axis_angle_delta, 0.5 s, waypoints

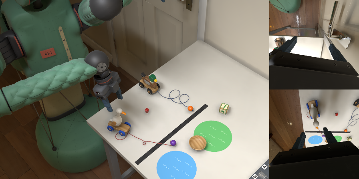R 634 56 1000, 21 11 -97, -46 89 0, 62. L 280 591 1086, 0 0 -100, 0 100 0, 110. Camera 1533 -299 2150, -59 30 -75, 52 85 -8

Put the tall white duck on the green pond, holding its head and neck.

right position: -0.1 1.2 -1.1; rotation: 0.25 -0.55 0.80 2.5
left position: 0.0 0.0 0.0
